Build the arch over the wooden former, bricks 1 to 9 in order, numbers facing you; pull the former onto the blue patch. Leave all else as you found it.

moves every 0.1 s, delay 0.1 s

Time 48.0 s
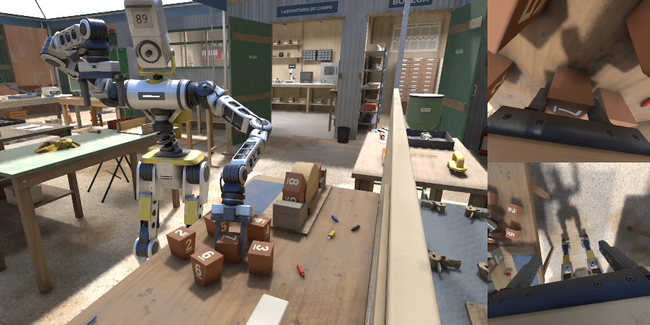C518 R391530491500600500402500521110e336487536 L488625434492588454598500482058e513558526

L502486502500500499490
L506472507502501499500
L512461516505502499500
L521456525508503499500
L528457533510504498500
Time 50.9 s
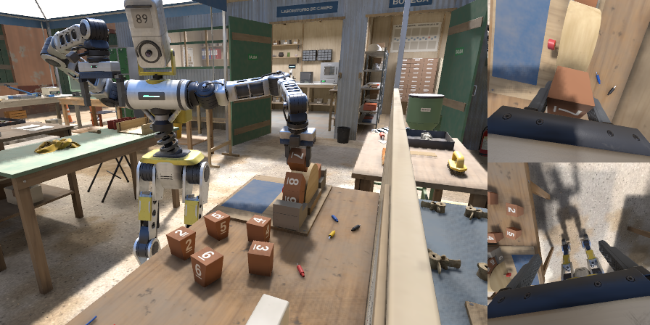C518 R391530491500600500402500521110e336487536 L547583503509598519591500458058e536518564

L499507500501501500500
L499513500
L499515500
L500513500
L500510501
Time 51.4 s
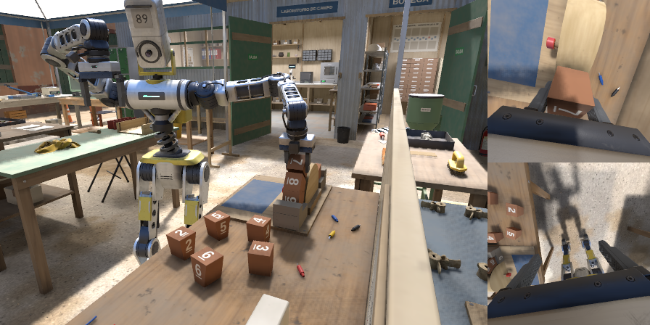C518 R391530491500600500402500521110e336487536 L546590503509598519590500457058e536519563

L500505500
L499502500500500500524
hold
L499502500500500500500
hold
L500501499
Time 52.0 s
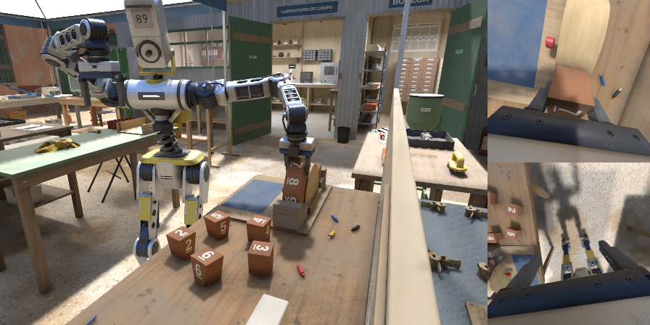C518 R391530491500600500402500521110e336487536 L547592504509598519590500457058e536519563

hold
hold
hold
L500499500
L499493500
L499485499e501503503
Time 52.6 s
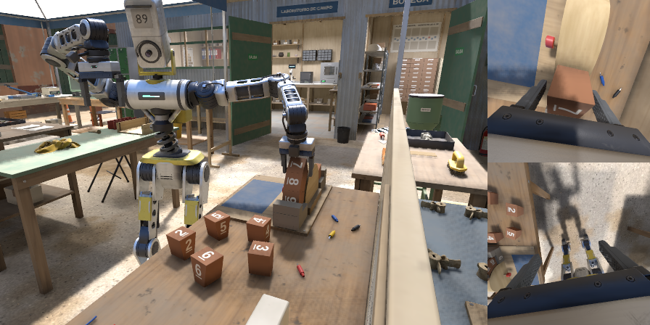C518 R391530491500600500402500521110e336487536 L546591503509598519590500457082e536519563

L498469497e501503503
L495457493
L485457487498501501500
L473467480497502501500
L461486473496503502500
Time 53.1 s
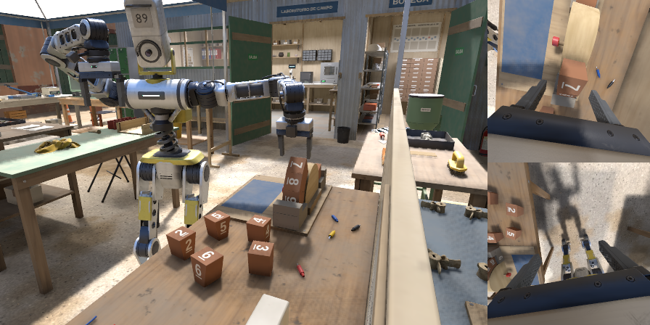C518 R391530491500600500402500521110e336487536 L540572498509598516590499456082e536522561

L451504468494503503500
L447515466494504504500
L446519465494504504500
L446522465493504504500
L446523466493504504500
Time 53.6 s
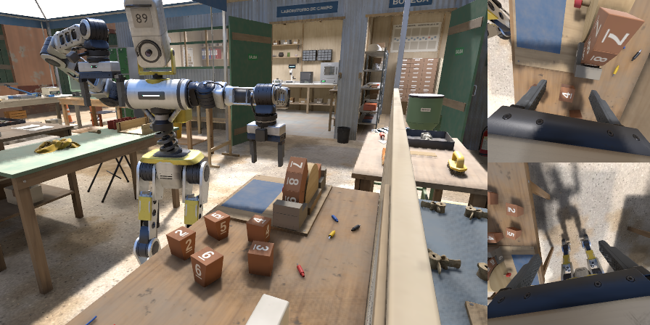C518 R391530491500600500402500521110e336487536 L512579479503600504586500449082e532532545

L447524467493504504500
L447524467493503504500
L448524467494503505500
L448524467494504505500
L448525467493504504500
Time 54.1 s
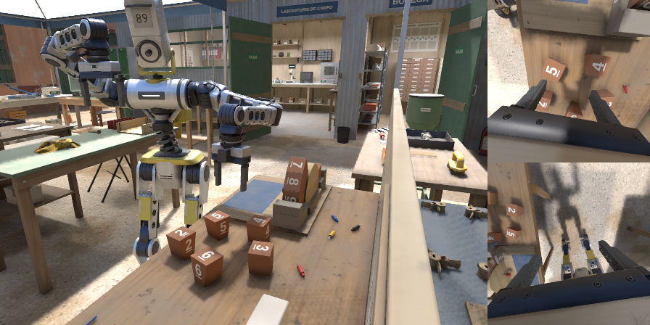C518 R391530491500600500402500521110e336487536 L483592461495600493583500444082e520545528

L448525468493504504500
L450524469494504504500
L455523471494503504500
L464518477495503504500
L473513483496502503500
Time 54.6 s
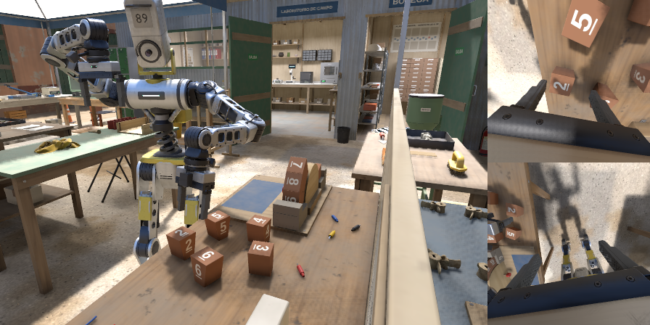C518 R391530491500600500402500521110e336487536 L458604446487598484579500438082e503555516

L483508489
L491505494499501501500
L497502497
hold
hold
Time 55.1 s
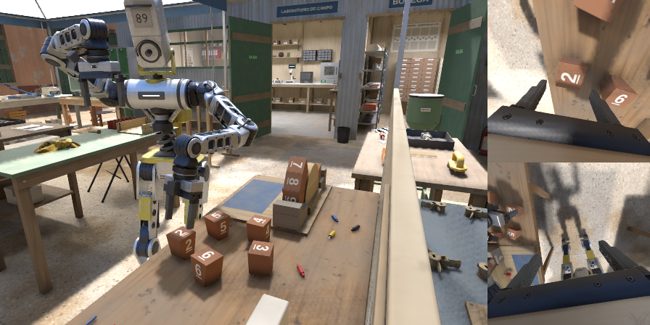C518 R391530491500600500402500521110e336487536 L453607442485597482578500437082e499556513

hold
hold
hold
L501501501
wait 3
L500506499499499500500
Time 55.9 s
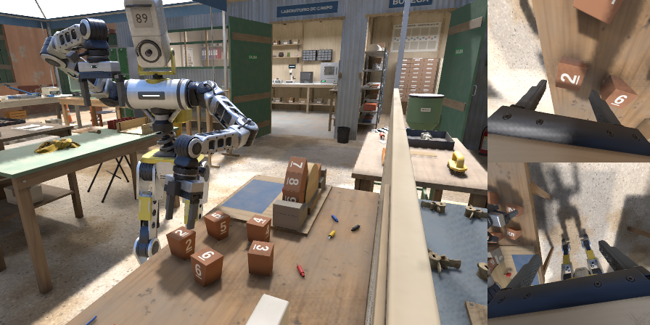C518 R391530491500600500402500521110e336487536 L453607443485597482578500437082e500556514

L500514499
L500525500
L500532500500499500500
L500532500
L500527500
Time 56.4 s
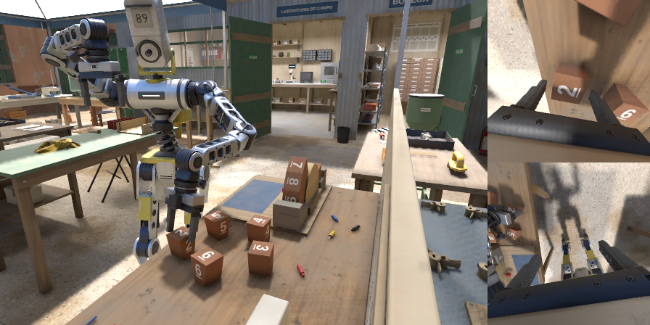C518 R391530491500600500402500521110e336487536 L453620442485597481579500439082e497561515

L500518500
L500509500500500500460
L500503500500500500460
L500501500500500500460
L500500500500500500490
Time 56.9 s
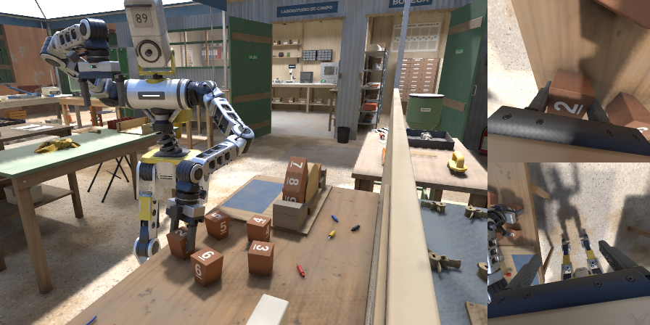C518 R391530491500600500402500521110e336487536 L453625442485597481579500439057e496563515

L500499500500500500490
L500494500500500500490
L501485501500498500500
L504469503501493499500
L508457508503487498500
L516452515506480497500
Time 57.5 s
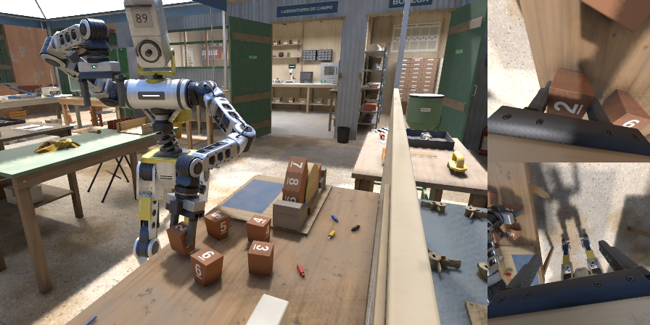C518 R391530491500600500402500521110e336487536 L454617444488598481583500444058e500559515

L523453523508474497500
L530458530508471497500
L534464536509470498500
L537469539510469499500
L538473541510469500500
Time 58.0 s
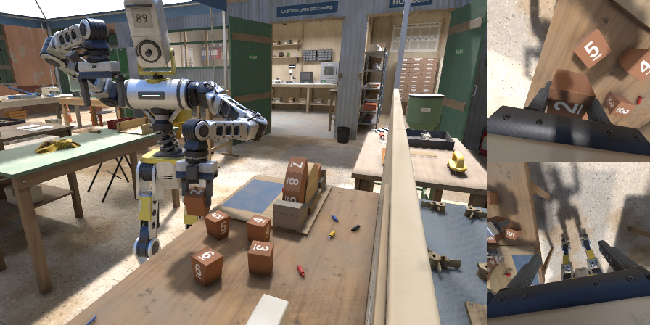C518 R391530491500600500402500521110e336487536 L469595459499600493600500491058e513550521

L538477542510470501500
L538479543510470502500
L539481544510470503500
L539483544509470504500
L539484543508469505500
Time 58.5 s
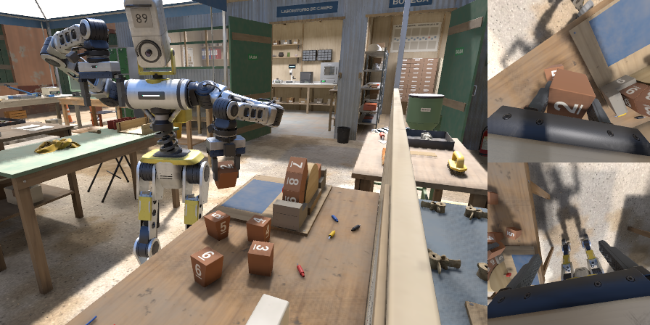C518 R391530491500600500402500521110e336487536 L489584481495599509589501545058e530539540

L538485543508469506500
L538487543508470507500
L538488543507470507500e504443554
L538489541505470508500e497452553
L538491540504470508500
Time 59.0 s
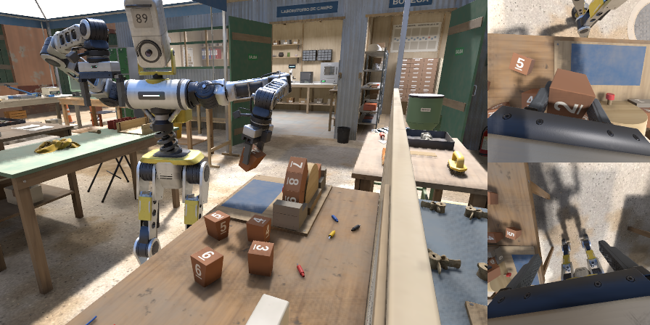C518 R391530491500600500402500521110e336487536 L510578504476596514550500586058e535511569

L539492540503470509500
L539494540503471509500
L540495539501471509500
L540497538500471509500e490495535
L540499538500471509500e491501532
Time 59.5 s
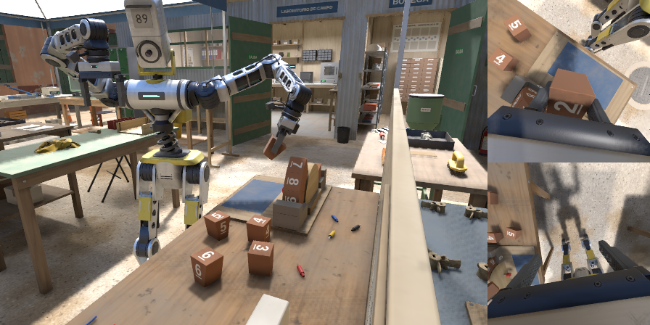C518 R391530491500600500402500521110e336487536 L531575526455589497496501600058e529500592

L540501537499471509500e492505528
L541503536497471509500e493508525
L541506536496471508500e495513523
L541511534496471507500e497518520
L540516531495471507500e500525517
